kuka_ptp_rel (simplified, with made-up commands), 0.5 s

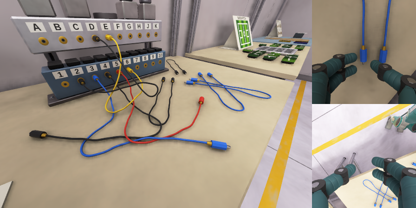R joints 118 119 -84 117 116 -109 -82, 268 -451 308, -1 0 -100, -29 96 1, 26, tips 0 -22 145, 12 21 146, -12 21 147. L joints 53 95 -59 87 98 -74 -111, 400 552 48, -1 1 -100, 45 89 0, 21, tips 0 19 145, 12 -19 146, -12 -19 146. Torso joints 480. Base. Head 0 36. Camera 196 0 201, 81 0 -58, 0 -100 0

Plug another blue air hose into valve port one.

L: PTP_REL {A1 0.31, A2 0.17, A3 0.31, A4 0.23, A5 -0.12, A6 -0.72, A7 0.60}
L: GRIP(26.7)
L: SET_thumb({thumb_x 0.0, thumb_y 1.1, thumb_z -0.2})
L: SET_middle({middle_x 0.0, middle_y -1.0, middle_z 0.2})
